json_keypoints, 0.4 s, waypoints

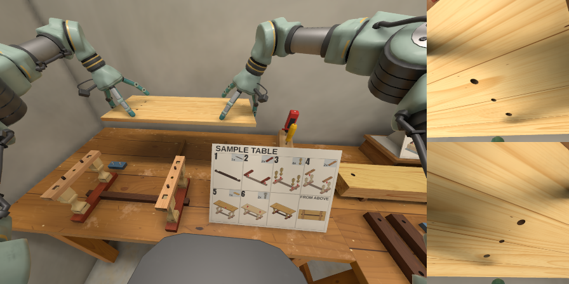R 628 -27 327, 16 33 -93, -4 94 33, 142, tips 0 -86 145, 71 41 147, -71 41 147. L 623 382 328, 17 -32 -93, 4 95 -32, 142, tips 0 85 145, 71 -41 147, -71 -41 147. Base. Head 5 39. Camera 114 9 577, 77 6 -64, 8 -100 0
{"right": {"points": [607.9, -66.4, 439.1, 631.1, -103.6, 301.1, 624.1, 49.5, 353.9], "thumb": [0.0, -86.5, 144.6], "index": [70.7, 41.4, 146.6], "middle": [-70.8, 41.3, 146.6]}, "left": {"points": [603.3, 420.1, 439.5, 626.5, 458.4, 301.7, 620.1, 304.9, 353.4], "thumb": [0.0, 84.9, 145.4], "index": [71.0, -41.0, 146.7], "middle": [-70.9, -41.1, 146.7]}, "base": [0.0, 0.0, 0.000], "head": [0.081, 0.683]}

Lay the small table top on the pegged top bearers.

{"right": {"points": [603.7, -56.8, 442.5, 627.5, -88.2, 305.1, 617.7, 57.4, 357.9], "thumb": [0.0, -49.5, 152.9], "index": [70.5, 41.4, 146.7], "middle": [-71.0, 41.3, 146.9]}, "left": {"points": [603.1, 408.4, 442.4, 627.3, 439.7, 305.2, 619.0, 294.3, 358.0], "thumb": [0.0, 48.8, 152.4], "index": [71.1, -41.0, 146.8], "middle": [-70.7, -41.1, 146.8]}, "base": [-3.9, 1.6, 0.000]}
